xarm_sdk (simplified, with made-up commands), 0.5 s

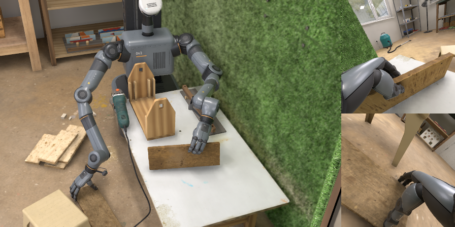R 582 -459 22, -2 4 -100, 33 -94 -5, 96, tips 18 -14 121, 29 107 121, 6 107 124, -18 107 120. L 797 48 414, 4 -39 -92, -95 29 -16, 10, tips 17 -31 124, 25 -58 124, 6 -57 124, -13 -56 121. Base. Camera 2218 -428 1711, -78 20 -59, 24 97 1
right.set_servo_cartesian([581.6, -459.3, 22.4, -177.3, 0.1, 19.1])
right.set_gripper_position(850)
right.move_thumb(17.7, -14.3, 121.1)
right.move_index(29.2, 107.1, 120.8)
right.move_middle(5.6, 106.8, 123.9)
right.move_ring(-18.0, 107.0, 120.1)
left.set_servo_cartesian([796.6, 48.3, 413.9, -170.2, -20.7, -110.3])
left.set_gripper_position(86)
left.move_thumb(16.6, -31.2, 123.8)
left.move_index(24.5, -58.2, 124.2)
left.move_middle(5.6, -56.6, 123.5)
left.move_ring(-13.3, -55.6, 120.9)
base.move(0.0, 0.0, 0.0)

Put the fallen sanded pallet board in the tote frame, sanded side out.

right.set_servo_cartesian([516.6, -449.7, 10.4, -178.0, 1.1, 14.3])
right.set_gripper_position(364)
right.move_thumb(18.0, 26.0, 125.3)
right.move_index(26.8, 80.4, 127.2)
right.move_middle(5.6, 81.6, 123.5)
right.move_ring(-17.0, 99.0, 122.3)
left.set_servo_cartesian([797.1, 49.1, 414.4, -170.3, -20.6, -110.3])
left.set_gripper_position(0)
left.move_thumb(20.7, -66.3, 108.8)
left.move_index(23.5, -41.1, 117.1)
left.move_middle(5.6, -41.9, 114.8)
left.move_ring(-14.3, -51.6, 119.3)
